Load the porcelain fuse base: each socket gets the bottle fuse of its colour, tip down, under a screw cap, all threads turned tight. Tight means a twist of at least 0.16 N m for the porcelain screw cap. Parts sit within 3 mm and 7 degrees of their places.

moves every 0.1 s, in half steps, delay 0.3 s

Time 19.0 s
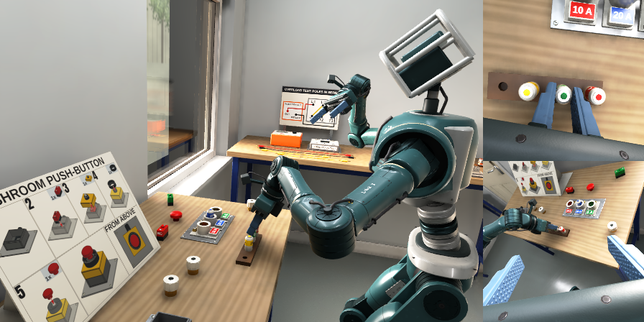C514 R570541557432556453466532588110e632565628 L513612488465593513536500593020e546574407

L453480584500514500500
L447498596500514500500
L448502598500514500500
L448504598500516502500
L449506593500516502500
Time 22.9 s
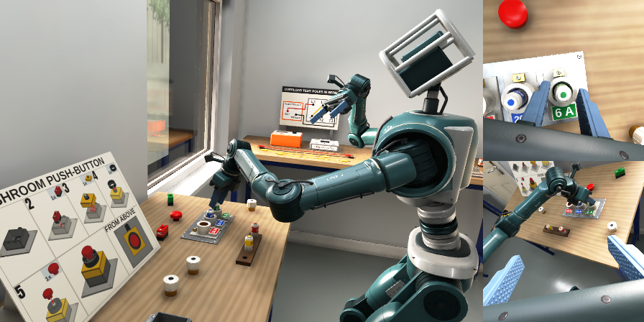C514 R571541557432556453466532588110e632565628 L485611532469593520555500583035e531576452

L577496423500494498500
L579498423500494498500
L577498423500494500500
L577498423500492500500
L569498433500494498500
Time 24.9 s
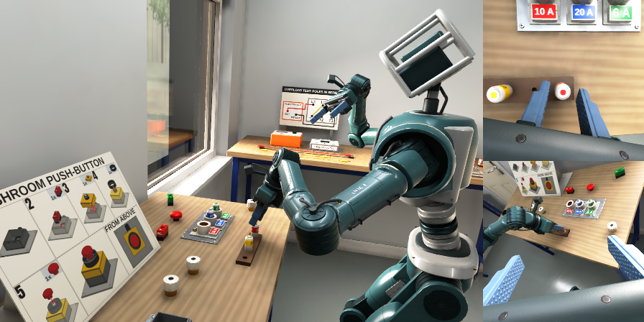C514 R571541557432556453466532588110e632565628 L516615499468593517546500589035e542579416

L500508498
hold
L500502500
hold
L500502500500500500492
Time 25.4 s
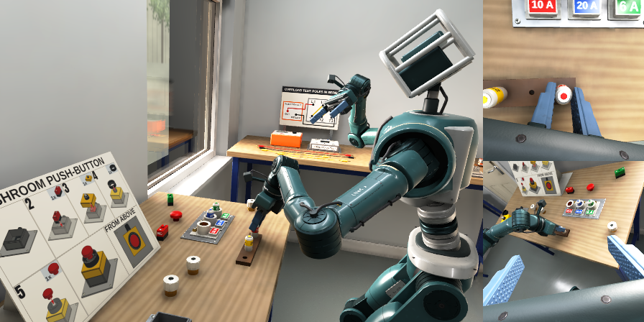C514 R571541557432556453466532588110e632565628 L516618499468593517546500589021e543580416

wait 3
L500476500
L498446500
L488422501
L474416502500498500500
L439444501500494500500
L408478502500490500500
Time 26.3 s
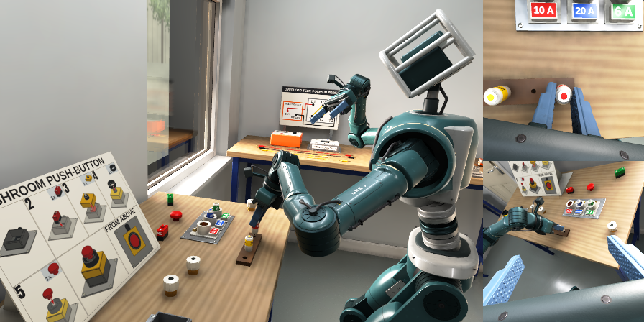C514 R571541557432556453466532588110e632565628 L516610499467593517546500589020e541577417

L396500501500488500500
L400508500500490500500
L418510502500492502500
L443510500500494502500
L469506501
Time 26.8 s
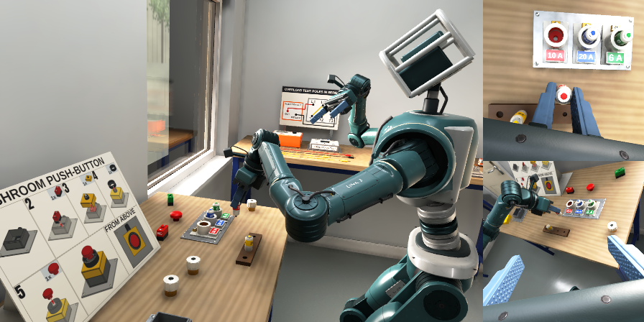C514 R570541557432556453466532588110e632565628 L496601499467593514539500592020e536574424

hold
hold
hold
L483506506
L468512511
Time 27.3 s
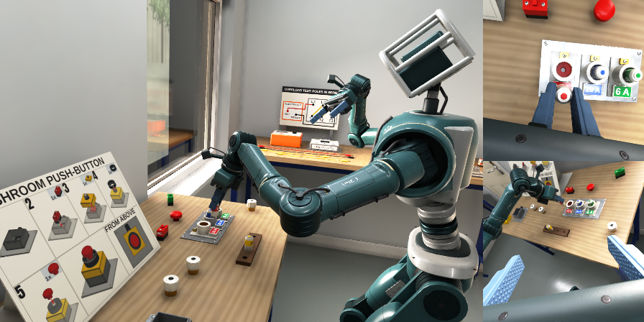C514 R571541557432556453466532588110e632565628 L485602499466593514536500593020e535574427

L462518515
L468522513
L481528508
L493532504
L498532500
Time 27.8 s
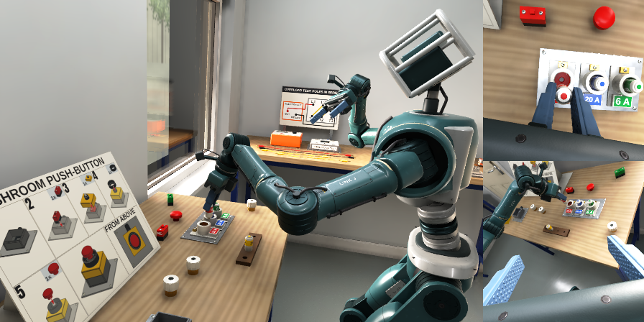C514 R571541557432556453466532588110e632565628 L479606501467593513536500593020e533575431

L502530500
L502524500
L500518498
L500514498
L500510500
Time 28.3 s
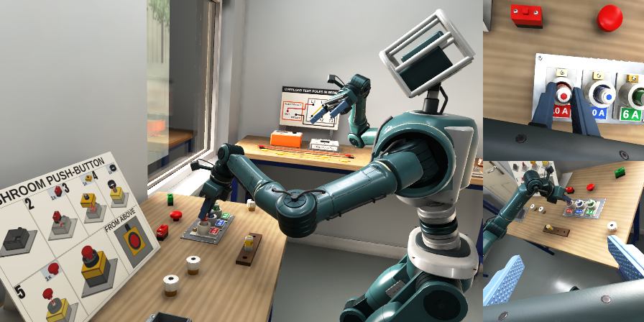C514 R571541557432556453466532588110e632565628 L477614502466593514536500593020e535578432

hold
hold
hold
L500502500500500500515
hold
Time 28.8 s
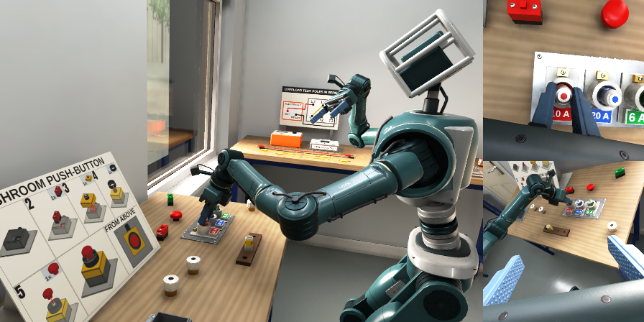C514 R571541557432556453466532588110e632565628 L477616502466593514536500593020e535578431

L500502500
hold
L500488500500500500517
L500464500
L500450484499494496500
L500452455500486490500
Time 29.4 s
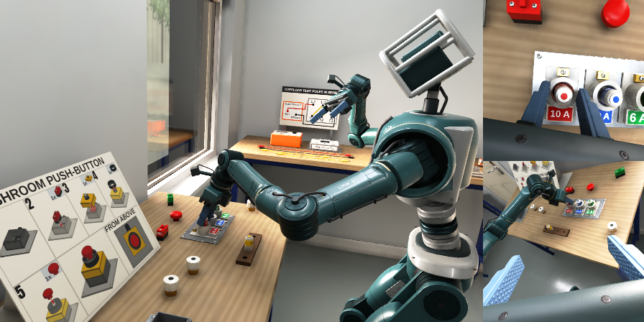C514 R571541557432556453466532588110e632565628 L477616502466593513536500593039e535578431

L500466428502478483500
L500486410502472479500
L501498402501468477500
L502502399499466478500
L502502399497468478500
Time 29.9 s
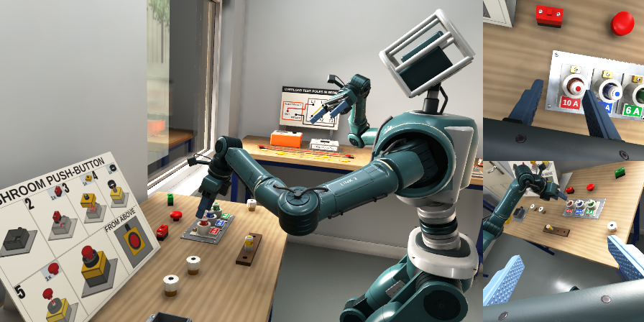C514 R571541557432556453466532588110e632565628 L478606491473596511524496597052e535573425

L502504399498468480500
L502514405496468480500
L501532414494470483500
L501540430495478487500
L501538451496484491500
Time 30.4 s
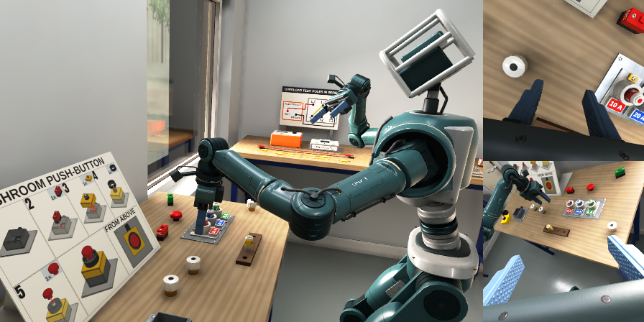C514 R571541557432556453466532588110e632565628 L478606464490599504493495600052e540570414

L500526473499490494500
L500512490
hold
hold
hold
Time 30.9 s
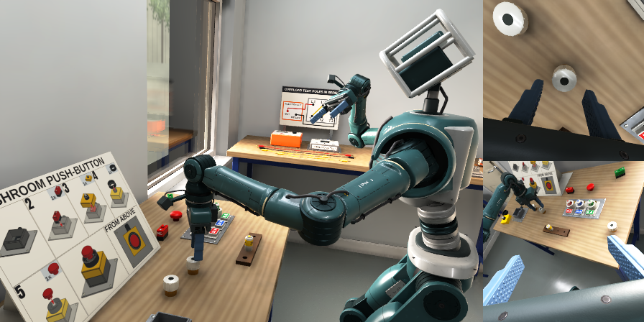C514 R571541557432556453466532588110e632565628 L478615450500600501476500597052e542570411

L494506501
L490516502
L490528502
L496534499
L500528498
L500516500498500500472
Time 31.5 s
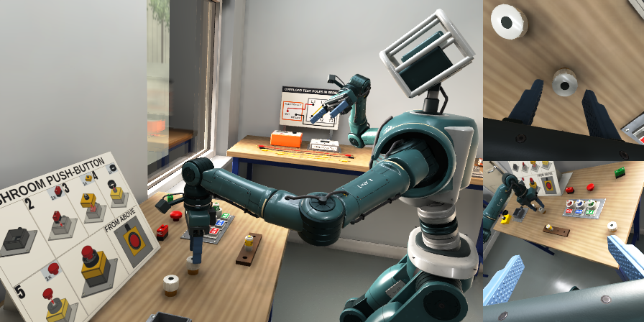C514 R571541557432556453466532588110e632565628 L477617450500600501477499597052e542571412

L500510500
L500506500
L500504500
hold
hold
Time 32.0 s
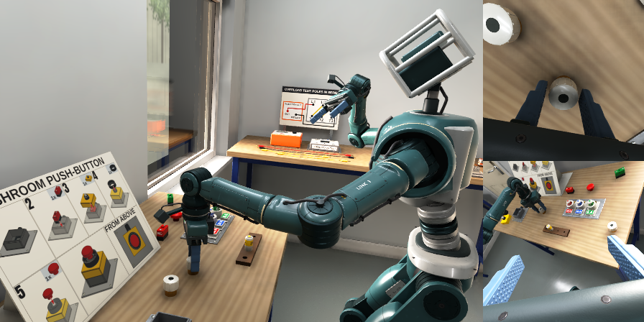C514 R571541557432556453466532588110e632565628 L477623450500600500477500597034e542573413

L500478500500490500500
L500450500500480500500
L500422500502468500500
L500412508502460500500
L500426537500450500500
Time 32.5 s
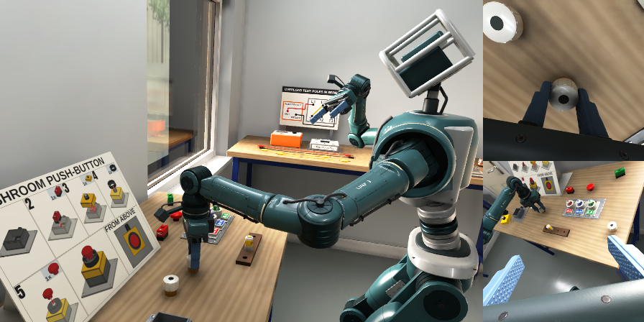C514 R570541557432556453466532588110e632565628 L477618450500600500470500595033e541571412

L501454569500444500500e471490543
L502480592500442500500e470494552
L504494600500444500500e473496555
L504502602500444500500e473494561
L502502602502444500500
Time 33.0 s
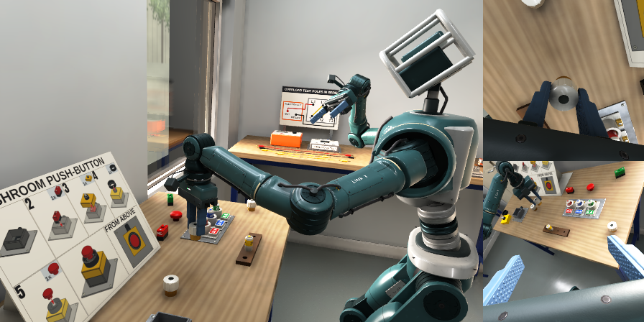C514 R571541557432556453466532588110e632565628 L477602463500600500430500572033e536568420

L502500600502446500500
L504500600500446500500e480496574
L504504600500446500500e483486571
L502506594500448500500e488490574
L502508575502458500500
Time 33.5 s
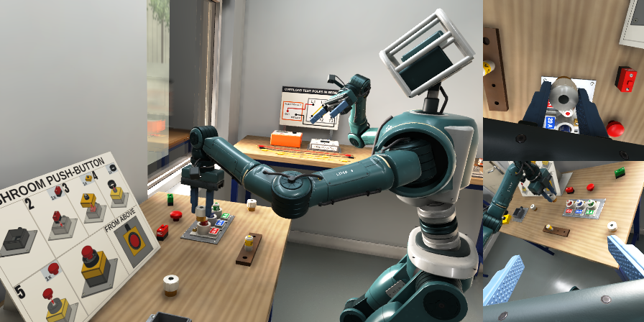C514 R571541557432556453466532588110e632565628 L478602490500600500404500528033e529567439

L501508551502470502500
L499504525
L500502508500496500500
hold
hold
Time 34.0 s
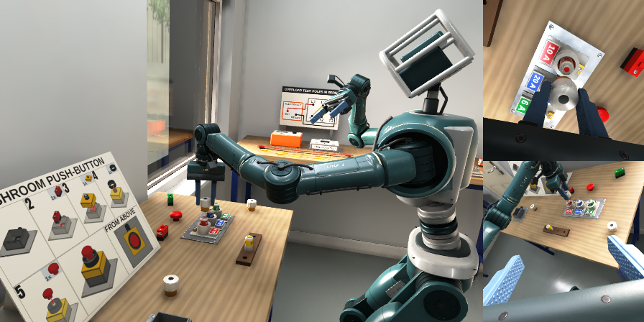C514 R571541557432556453466532588110e632565628 L478604507500600500400500495033e527566453

L500502484500488500500
L500504471500478500500
L500506471500478500500
L500508480500484500500
L500514490500490500500
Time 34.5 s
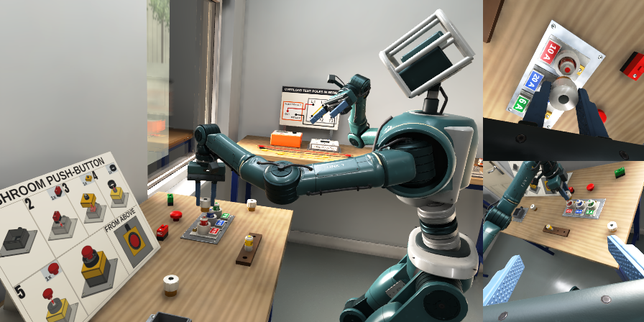C514 R571541557432556453466532588110e632565628 L478605505500600500401500487033e528567450

L499518496
L500520500
L500522500
L500524500
L500524500
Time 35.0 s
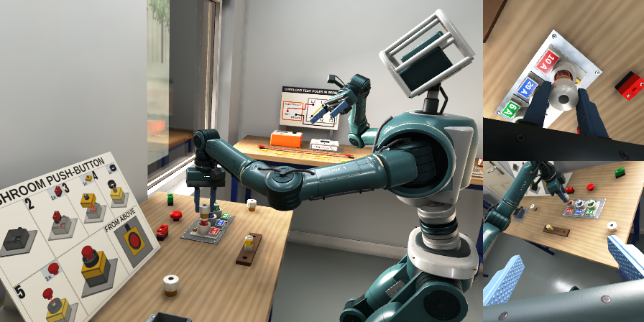C514 R571541557432556453466532588110e632565628 L478608502500600500402500478033e528569448

L500518500
L500514500
hold
hold
hold
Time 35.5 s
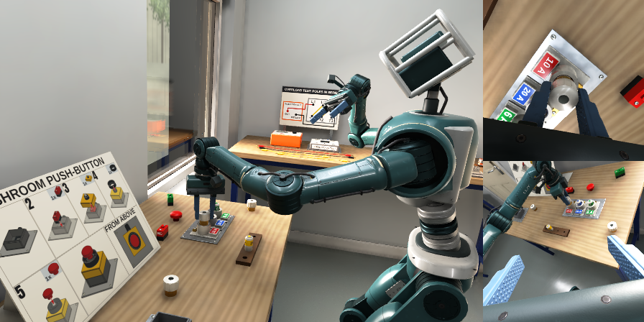C514 R571541557432556453466532588110e632565628 L478613502500600500402500479033e529571448

L502508500498546500500
L502506500498594500500
L500506500500612500500
L500506498500614500500
L500504500498614500500
L500504500498614500500
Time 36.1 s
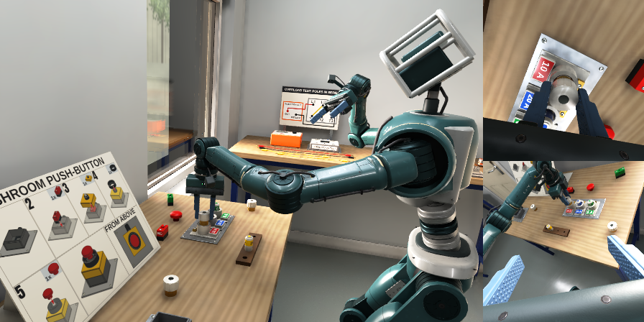C514 R571541557432556453466532588110e632565628 L478613502500600500402500522033e529569447

L500502500500614500500
L500502500500614500500
L498500500500614500500
L498500500500614500500
L498500500500612500500
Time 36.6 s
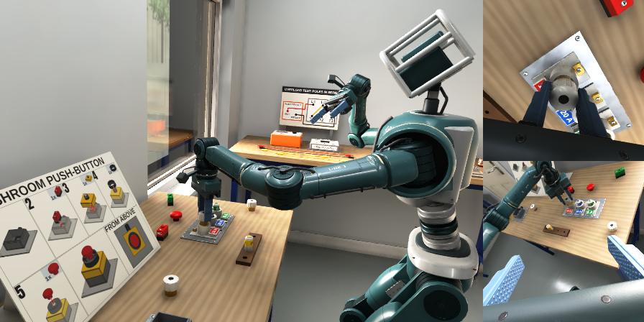C514 R571541557432556453466532588110e632565628 L478613502500600500470500595033e528567446

L498500500500612500500
L498500500500612500500
L498500502500612500500
L498500502500612500500
L498500502500614502500
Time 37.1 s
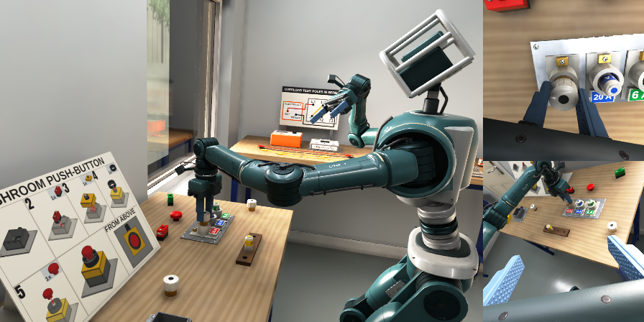C514 R571541557432556453466532588110e632565628 L478613502500600500568500574033e528565445

L498500502500614502500
L498500502500612500500
L500500502500612500500
L500500502500612500500
L500500502500614500500
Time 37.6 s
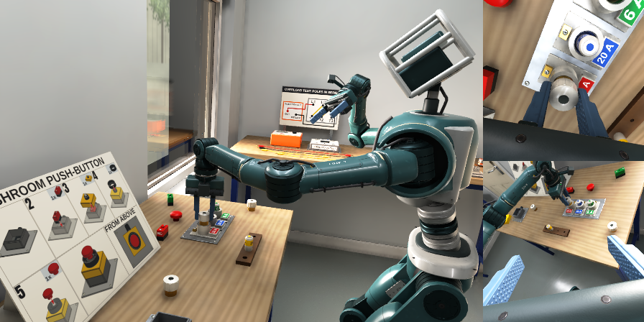C514 R571541557432556453466532588110e632565628 L478614502500600500598500479033e527563445

L500500502500614500500
L500500502500612500500
L500500502500608500500
L500500502500592500500
L500498502500568500500
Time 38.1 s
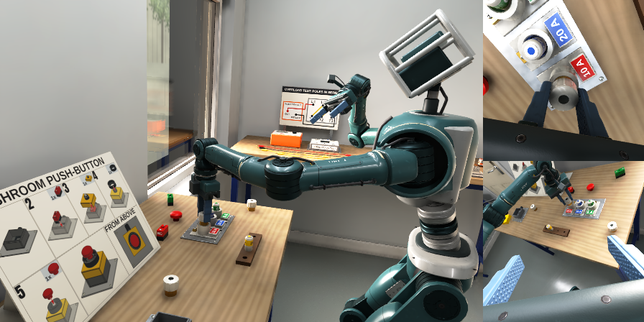C514 R571541557432556453466532588110e632565628 L478614502500600500531500405033e527561445

L500498502500538500500
hold
hold
hold
L500498500500488500510
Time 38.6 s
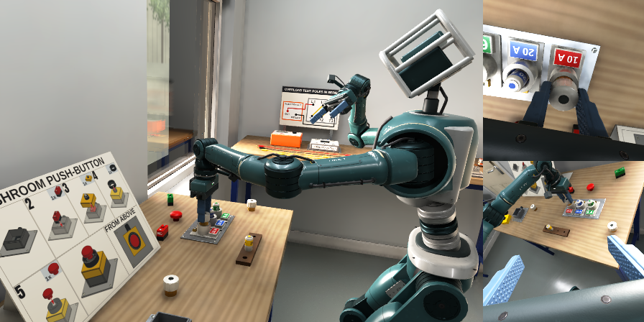C514 R570541557432556453466532588110e632565628 L478614502500600500469500405033e527561445

L500498500500472500500
L500500500500438500500
L500502500500406500500
L500502500500390500500
L500500500500388500500
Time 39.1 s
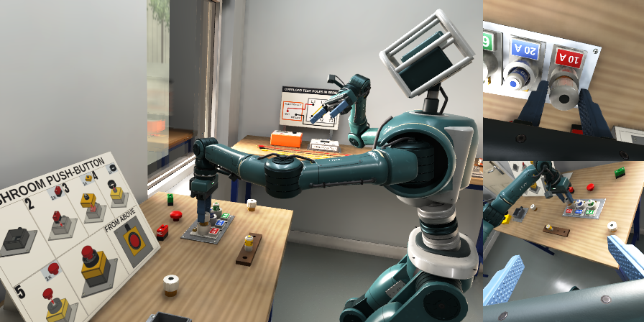C514 R571541557432556453466532588110e632565628 L478613502500600500484500401043e527561445

L500500498500388500500
L500500498500388500500
L500500500500388500500
L500500500500386500500e502512502
L500500500500386500500
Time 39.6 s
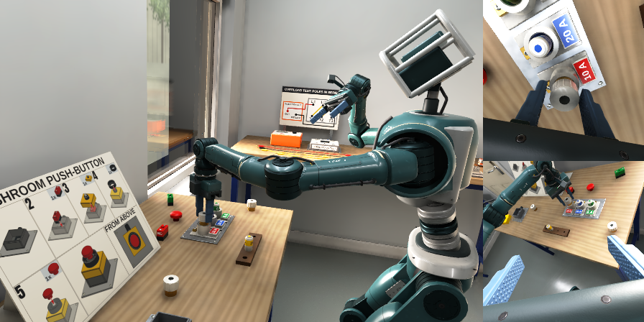C514 R571541557432556453466532588110e632565628 L478614502500600500575500434043e527562445

L500500500500388500500
L500500500500388500500
L500500500500388500500
L500500500500388500500
L500500500500388500500
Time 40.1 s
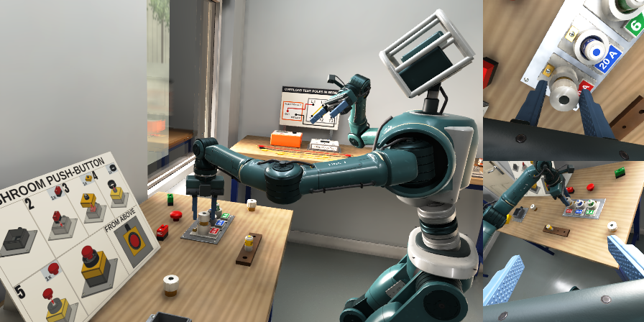C514 R571541557432556453466532588110e632565628 L478614502500600500595500532043e528564446

L500500500500388500500
L500500500500388500500
L502500500500388500500
L500500500500388500500
L500500500500386500500
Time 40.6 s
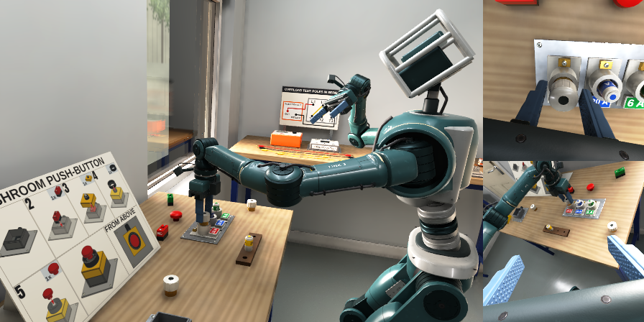C514 R571541557432556453466532588110e632565628 L478614502500600500520500598043e528566446

L500502500500390500500
L500502500500400500500
L500500500500416500482
L500498500500452500500
L500500500500490500500
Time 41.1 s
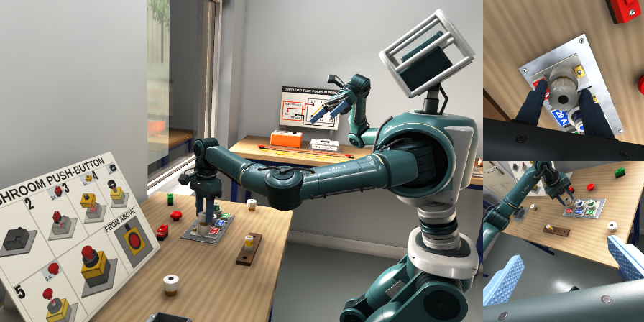C514 R571541557432556453466532588110e632565628 L478614502500600500427500568043e528568446

L500500500500522500500
L500500500500548500500
L500500500500578500500
L500500500500600500500
L498500500500610500500
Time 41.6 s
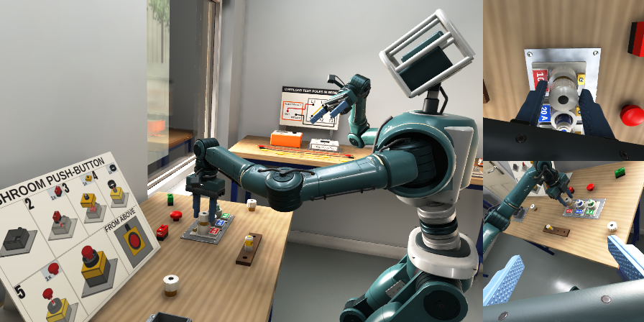C514 R571541557432556453466532588110e632565628 L478614502500600500416500554041e528568446

L498500500500612500500
L498500500498612500500
L498500500498612500500
L498500500500612500500
L498500500500612500500
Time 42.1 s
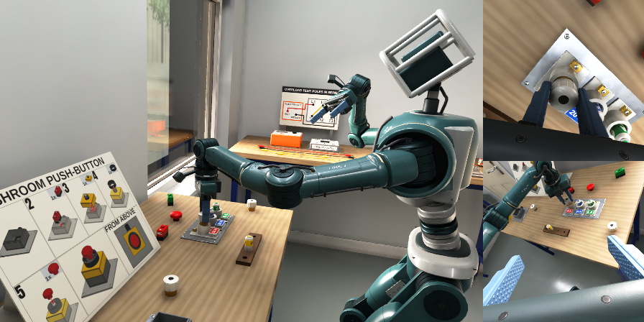C514 R571541557432556453466532588110e632565628 L478614502500600500494500600033e528566446

L498500500500612502500
L498500500500612502500
L498500502500614500500
L498500502500614500500
L498500502500612502500
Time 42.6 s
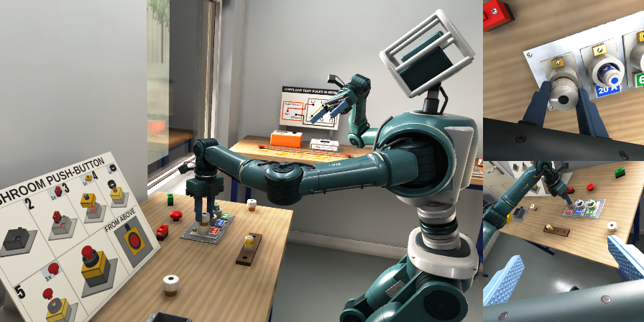C514 R571541557432556453466532588110e632565628 L478614502500600500583500556033e528564445

L498500502500612502500
L498500502500612500500
L498500502500612500500
L500500502500614502500
L500500502500614500500
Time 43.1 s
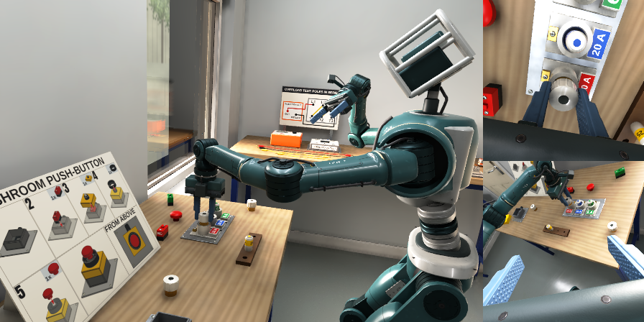C514 R571541557432556453466532588110e632565628 L478614502500600500590500456033e527562445

L500500502500612500500
L500500502500610500500
L500500502500592500500
L500500502500570500500
L500498500500540500500
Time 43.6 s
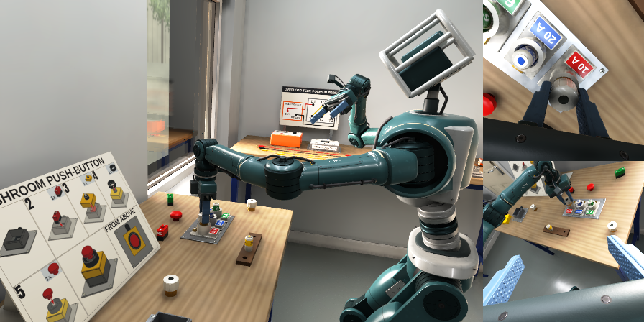C514 R571541557432556453466532588110e632565628 L478614502500600500507500400033e527561445

hold
hold
hold
hold
hold
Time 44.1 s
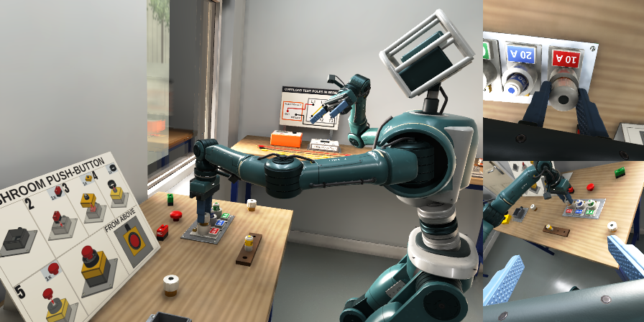C514 R570541557432556453466532588110e632565628 L478614502500600500465500406033e527560445

hold
L500496500
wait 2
L500496500500490500510
L500496500500472500509
L500498500500438500500
L500502500500406500500
L500502500500390500500
L502502500500388500500e502514502
